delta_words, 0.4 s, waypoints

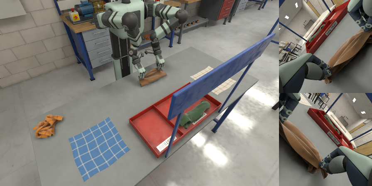R 14 714 866, 5 100 2, 54 -1 -84, 0, tips 11 37 103, 17 36 103, 3 42 106, -11 38 102. L 151 709 964, -5 100 -2, -55 -1 84, 0, tips 13 -33 105, 19 -41 105, 4 -42 107, -11 -38 102. Base. Camera 770, -1 72 69, 100 1 0

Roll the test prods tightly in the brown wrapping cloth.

R left 3 down 6 away 6t505525486i498487493m501489494r500501500 L left 4 down 8 away 6 tipleft 1t504468483i497517491m500512493r500500500 B500500500
